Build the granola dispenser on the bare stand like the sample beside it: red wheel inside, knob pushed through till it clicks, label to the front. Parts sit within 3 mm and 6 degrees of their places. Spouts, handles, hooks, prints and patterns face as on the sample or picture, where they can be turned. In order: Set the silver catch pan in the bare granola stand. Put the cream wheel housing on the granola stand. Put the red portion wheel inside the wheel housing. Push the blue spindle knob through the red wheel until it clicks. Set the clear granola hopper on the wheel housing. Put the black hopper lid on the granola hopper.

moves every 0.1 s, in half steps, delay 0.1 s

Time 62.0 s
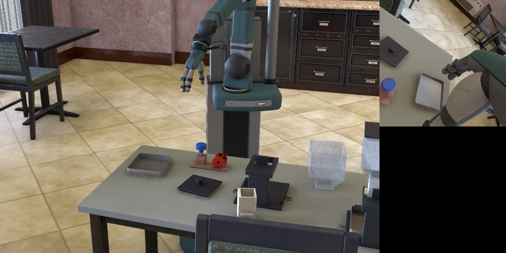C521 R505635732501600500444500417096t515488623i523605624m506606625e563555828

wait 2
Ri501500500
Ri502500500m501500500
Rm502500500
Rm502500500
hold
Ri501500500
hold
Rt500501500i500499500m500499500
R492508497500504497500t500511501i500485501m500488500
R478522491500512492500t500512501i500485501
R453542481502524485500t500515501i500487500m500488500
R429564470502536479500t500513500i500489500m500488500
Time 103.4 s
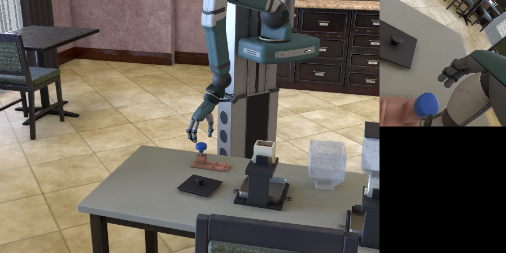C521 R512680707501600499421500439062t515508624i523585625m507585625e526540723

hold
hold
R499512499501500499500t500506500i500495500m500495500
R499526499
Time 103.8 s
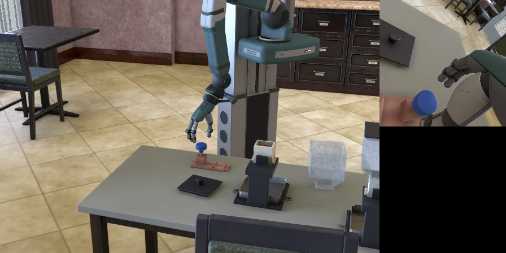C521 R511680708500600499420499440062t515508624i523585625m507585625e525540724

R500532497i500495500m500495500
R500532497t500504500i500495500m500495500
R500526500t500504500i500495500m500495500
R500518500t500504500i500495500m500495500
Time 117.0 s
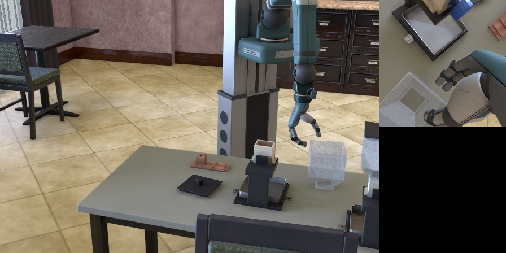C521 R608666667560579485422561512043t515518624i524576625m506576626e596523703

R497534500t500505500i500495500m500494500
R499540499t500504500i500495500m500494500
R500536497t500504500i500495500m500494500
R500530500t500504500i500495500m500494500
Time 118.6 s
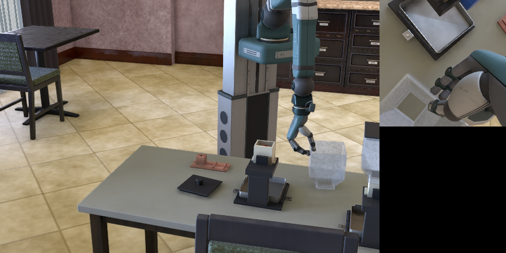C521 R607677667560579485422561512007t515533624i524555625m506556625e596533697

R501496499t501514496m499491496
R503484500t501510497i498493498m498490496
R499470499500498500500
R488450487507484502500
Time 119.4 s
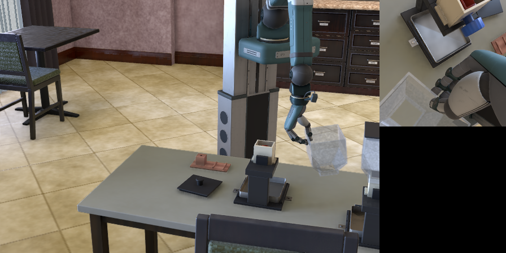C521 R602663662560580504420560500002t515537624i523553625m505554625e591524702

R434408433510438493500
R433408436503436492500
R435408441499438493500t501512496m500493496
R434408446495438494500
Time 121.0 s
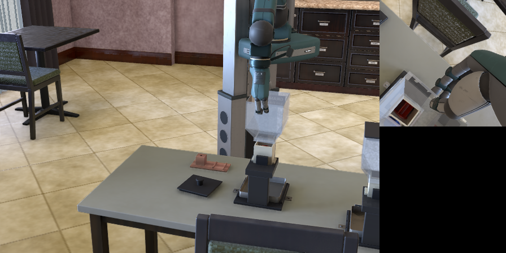C521 R559624628517586548473551418002t515537624i523553625m506554625e572523704

hold
hold
hold
R501500501
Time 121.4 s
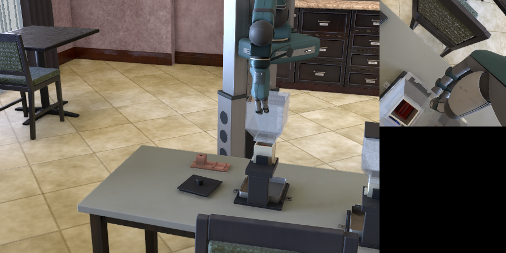C521 R559624628517586548473551418002t515537624i523553625m506554625e572523704

hold
hold
hold
R497504497503498500500
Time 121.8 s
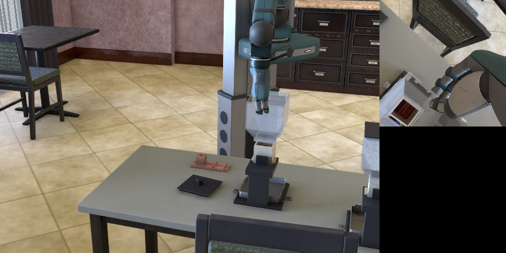C521 R559624628517586548473551418002t515537624i523553625m506554625e572523704

R496510496
R496514496504498499500
R496514496504498499500
R499514499
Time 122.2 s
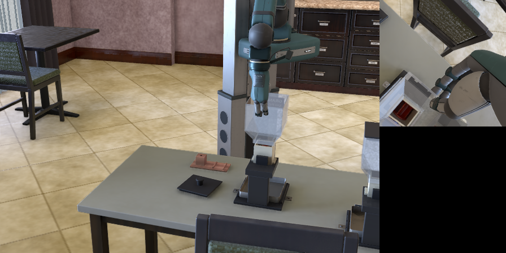C521 R559626627516585549474552418002t515537624i523553625m506554625e571525703

R500512500
R503508503t499511496m500492496
R501502504
R501500504
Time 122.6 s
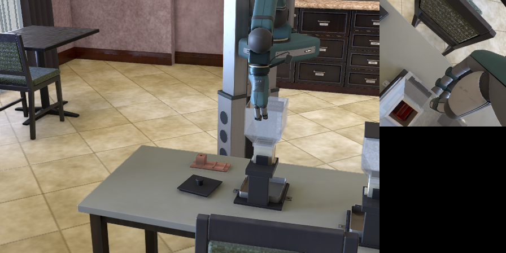C521 R559629627516585550475553419002t515537624i523553625m506554625e571527702

R503500506500500500500
R502502509497500500500
R502502511493500501500
R502502511493500501500
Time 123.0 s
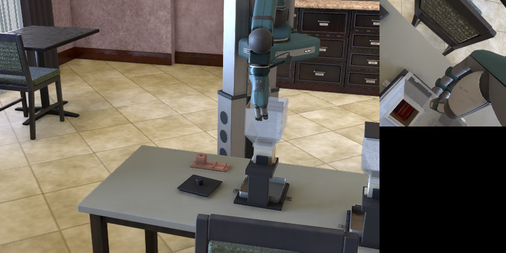C521 R559629628516586549475552418002t515537624i523553625m506554624e571526703

R502504509494500503500
R500506506496500501500
R500506506496500501500t500512496i499495498
hold
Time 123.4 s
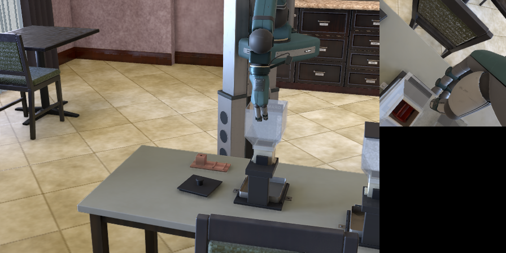C521 R559631630515588544474547415002t514537624i523553625m506554624e572523705

hold
hold
R500500500500500500500t500509498i499497499m500494497
Rt500503499i500499500m500498499
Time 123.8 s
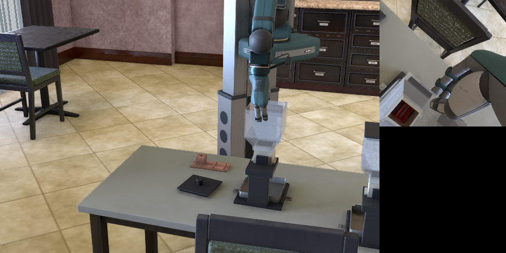C521 R559631630515589543474545415002t514537624i524553625m506554624e572522705

R500498503t500499500i500501500m500501500
R501494501t500497500i500503500m500503500
R500480500t500495500i500505500m500506500
R496464501t500482500i500518500m500519500
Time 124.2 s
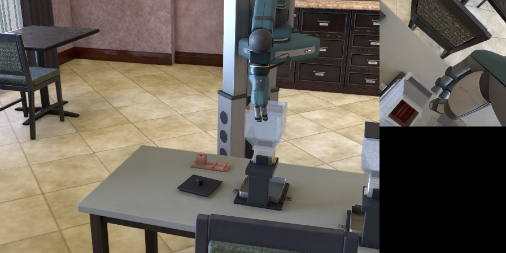C521 R559631630515589543474545415005t514535624i524555625m506555625e572521705

R466456510496506501500t500478500i500521500m500524500
R434460520493512501500t501483500i500517500m500520500
R405480530491516502500i500512500
R396508538490516504500
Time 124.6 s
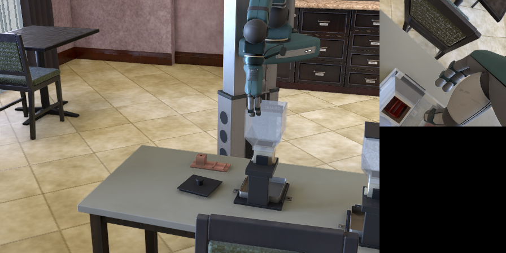C521 R552623632516591539470542415046t515515624i524575625m506578625e570517710

R410546547490512507500
R430574554488508508500
R444592554488506508500
R447600551490504509500
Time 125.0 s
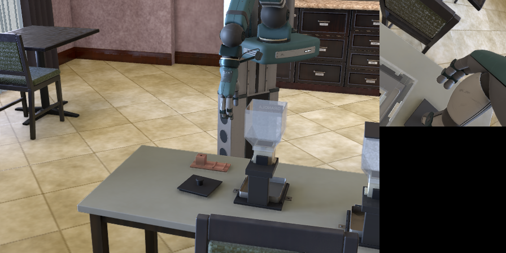C521 R534631641515594531460534415054t515512624i524581625m506581625e562516714

R444600549490502509500
R444598546488502511500
R444600546490502512500
R446602542489500515500
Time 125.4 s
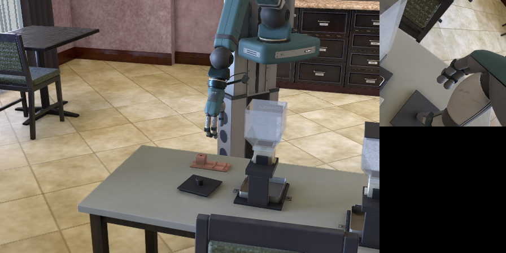C521 R522652651509597523456525414054t515512624i524581625m506581625e553523711

R453608535489496515500
R463612528491494517500
R474612521491490517500
R484604515492488518500
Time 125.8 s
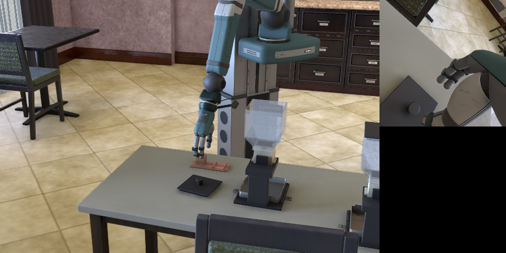C521 R512675658499599516456514411054t515512624i524581625m506581625e543539707

R491582508494490514500
R497554503495494510500
R501528501497496506500
hold
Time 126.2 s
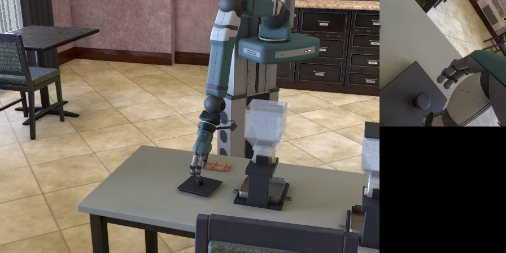C521 R509693660488599511461506408054t515512624i524581625m506581625e539555704

hold
hold
R500512500t500506500i500495500m500496500
R497526500
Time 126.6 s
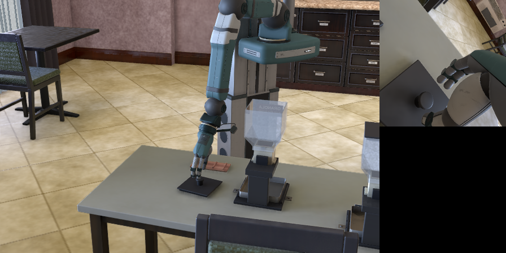C521 R509694660487599510462505408054t515513624i524581625m506581625e539556704

R497536500t500506500i500495500m500496500
R499534499t500504500i500495500m500496500
R501528501t500503500m500496500
R501520501t500503500i500496500m500496500
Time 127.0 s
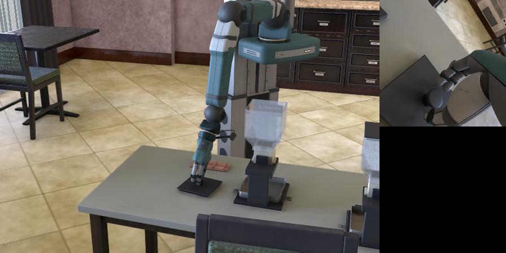C521 R509701660487599511462505408041t515519624i524574625m506576625e538562703

Rt500503500i500496500m500496500
Rt500504500i500496500m500496501
Ri500496500m500496501
Rt500498500i500496500m500496500
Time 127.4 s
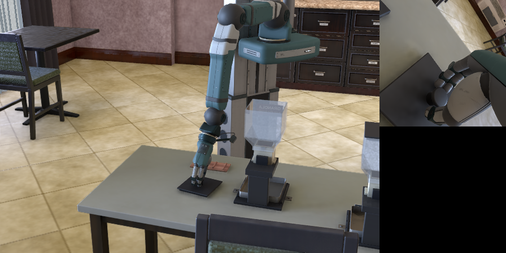C521 R509703660487599511462505408032t516523624i524570625m506571625e538565703

Ri500496500m500495500
Ri500496500m500495500
Ri500496500m500495500
Ri500496500m500495500
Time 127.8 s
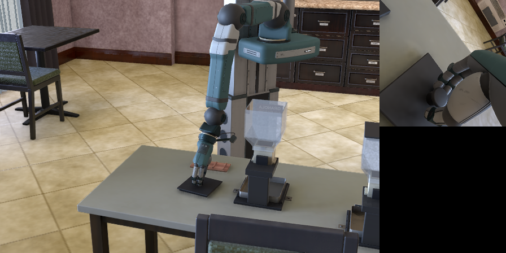C521 R509703660487599511462505408029t515521624i524565625m506565625e538565703

Ri500496500m500495500
Ri500496500m500495500
Ri500495500m500495500
Ri500495500m500494500
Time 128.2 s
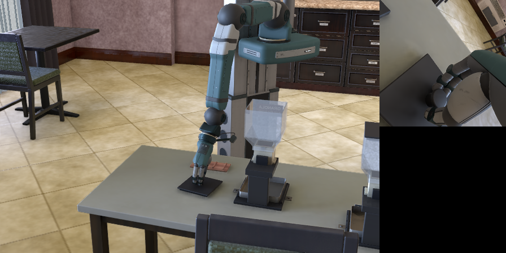C521 R509703660487599511462505408024t515520624i524560625m506560626e538565703

Ri500495500m500494500
Ri500495500m500494499
Rt500503500i500499500m500499499
Rt500510499i499498499m500498498
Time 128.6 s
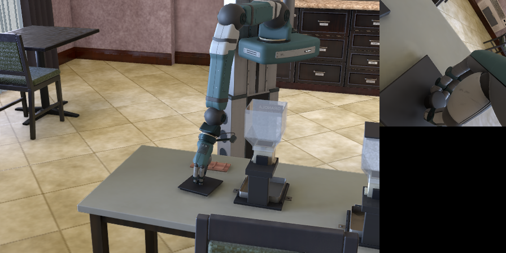C521 R509703660487599511462505408021t515519624i524555626m507554626e538565703

Rt501516497i499497498m499496497
Rt501518496i498494497m499493496
Rt501515497i498493497
Rt501515497i498491497m500491497
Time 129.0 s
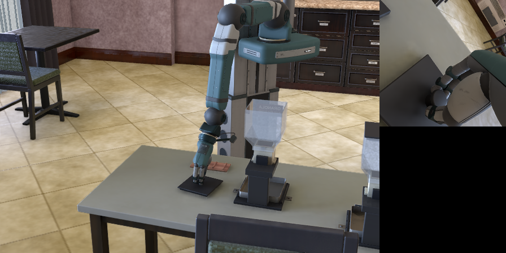C521 R509703660487599511462505408017t515523624i524556625m506555625e538565703

R500500500499502499500m500492497
R497500500495514491500
R496500501494528484500
R494500503491534481500
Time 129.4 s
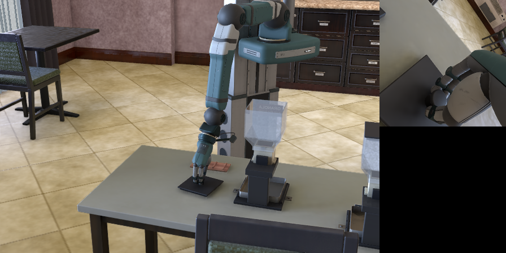C521 R509703660492599509455504411017t515523624i524555625m507554625e538565703

R496498504489532483500
R499488501493520490500
R500472500
R501446499501502499500
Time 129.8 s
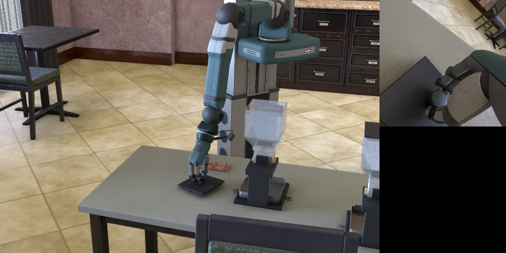C521 R509701660503600504440505420017t515523624i524555625m507554625e537564704

R501422499503500497500
R503400497504498499500
R507384496506496497500
R513376493506496497500
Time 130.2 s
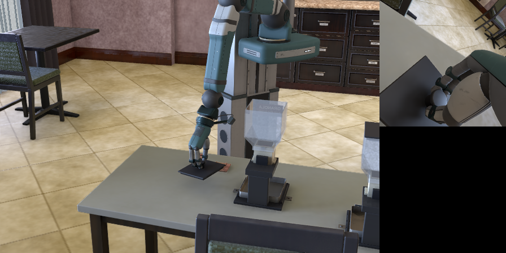C521 R509684659504600506441507420017t515523624i524555625m507554625e539549706

R516376494506496497500
R519376491506496497500
R525376488504494496500
R528378486503492497500
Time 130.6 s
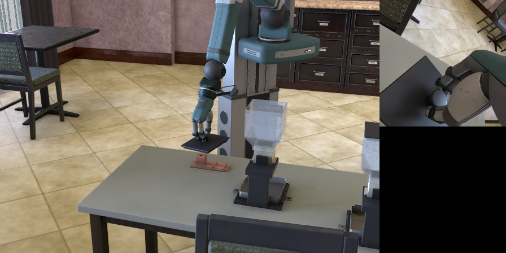C521 R513658658506599509444511418017t515523624i524556625m507554625e546527713

R530378486503492497500
R535380485503492497500
R540382485501492499500
R546384485501490499500
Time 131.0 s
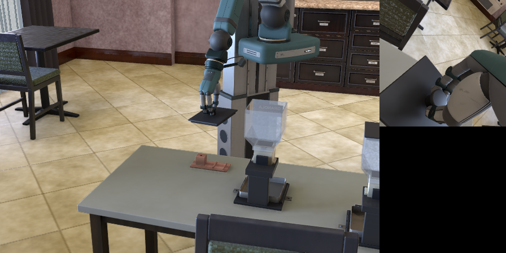C521 R520632655506599511448513415016t515523624i524556625m507554625e556510723

R560392486501488499500
R584422482501482499500
R606454476500478500500
R619482473500474500500
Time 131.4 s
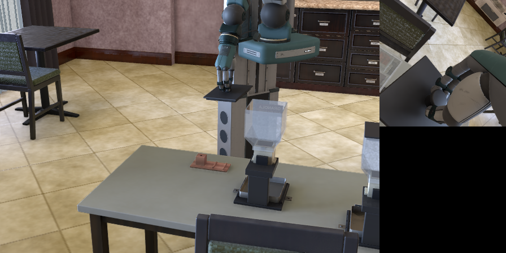C521 R534613653505599512458513410016t515523624i524556625m507554625e568499733

R620498471500474500500
R609506474499478499500
R592512476499482499500
R566516483499486499500
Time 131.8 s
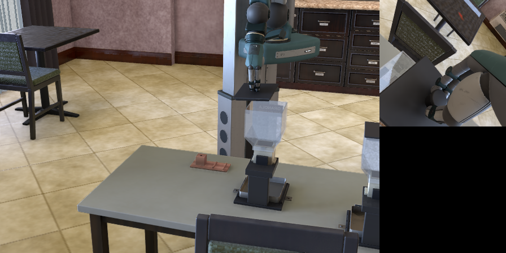C521 R556612648503599512474512404016t515523624i524556625m507554625e576497733

R542516489499492499500
R522510494
hold
hold
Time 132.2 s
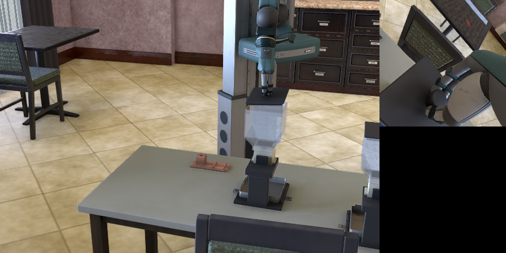C521 R564615646503599512479512403016t515523624i524556625m507554625e578498731

hold
R500504497499498501500
R497508494
R499512493499498501500
R499512493
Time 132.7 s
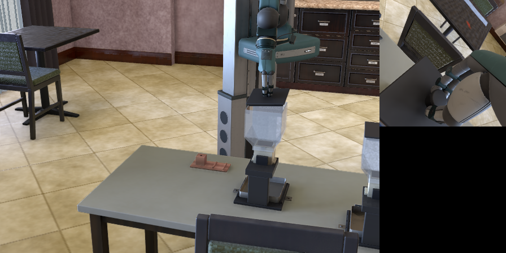C521 R564616645502599511480511403016t515523624i524556625m507554625e578499730

R499514496
R499514499
R494510497
R490506495500498503500
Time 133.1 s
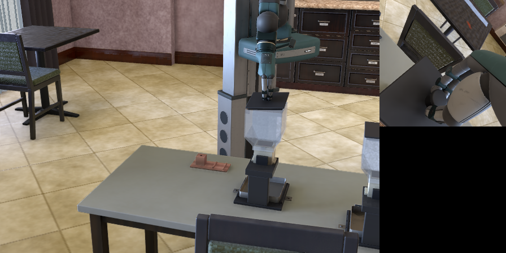C521 R563619644501599511480511403016t515523624i524556625m507554625e578500728

R492508497494498503500
R497510503490500504500
R501510504489500502500
R504508504489500502500
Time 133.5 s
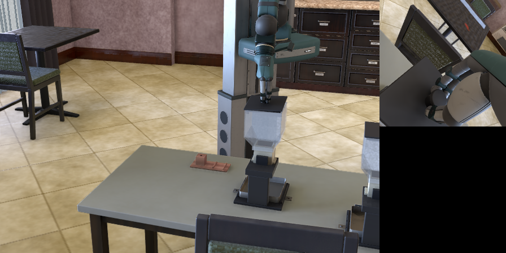C521 R562621643500600507481507402016t516523624i524556625m507554625e577501727

R506508503
R507508502497500500500
Rm499494498
hold
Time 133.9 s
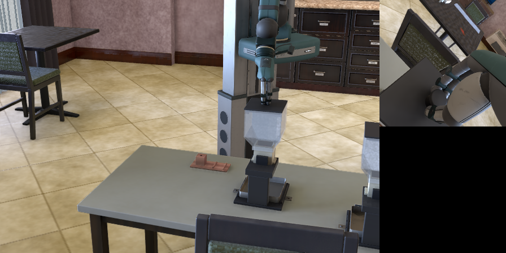C521 R563622644499600502481501402016t516523624i524556625m507553625e577501726

hold
Rt500512498i499494498m500496498
R503500500t500504499i500498499m500499499
Rt500499500i500501500m500501500
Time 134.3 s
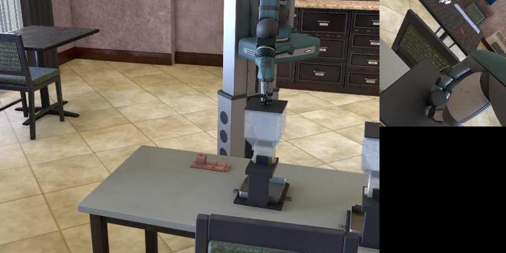C521 R563622644499600502481501402016t516523624i524556625m506553625e577501726

R501496499t500497500i500503500m500503500
R500480500t500495500i500505500m500505500
R503462506501500499500t500484500i502524500m500528501
R508450539509502498500t500478499i499527499m500529499
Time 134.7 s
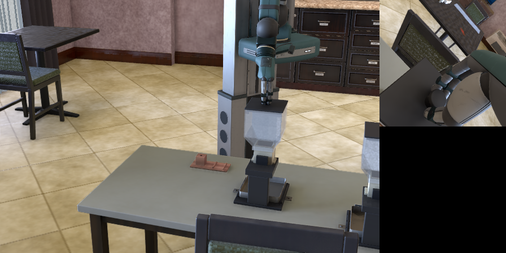C521 R563621644499600502481501402023t516520624i524559626m506557625e578500728

R514446574517502495500t500487500i499520499
R517460598522502494500t499499500m500509499
R519476604523500495500t499507500m500502500
R516488583520500495500
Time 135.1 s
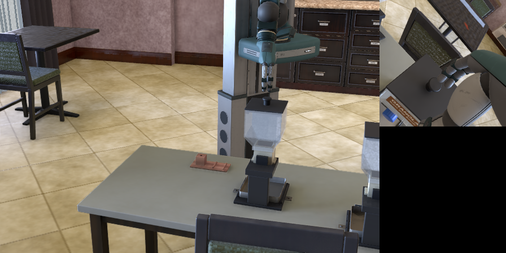C521 R566611657502599511480511403067t515503624i524584625m506585625e581493741

R512494554516500496500m500499500
R506498527
hold
hold
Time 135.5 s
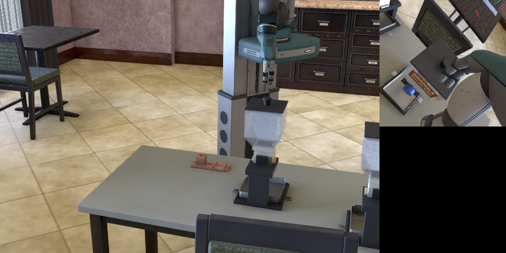C521 R568609671504598521480522404061t515509624i524584625m506585625e582490750

hold
hold
hold
hold
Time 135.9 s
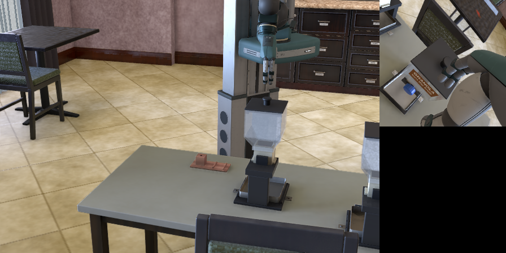C521 R568609671504598522480522404061t515509624i524584625m506585625e582490750

hold
hold
hold
hold
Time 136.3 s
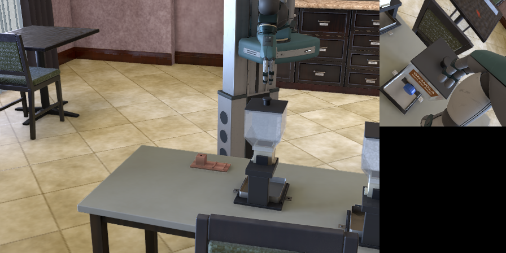C521 R568609671504598522480522404061t515509624i524584625m506585625e582490750

done
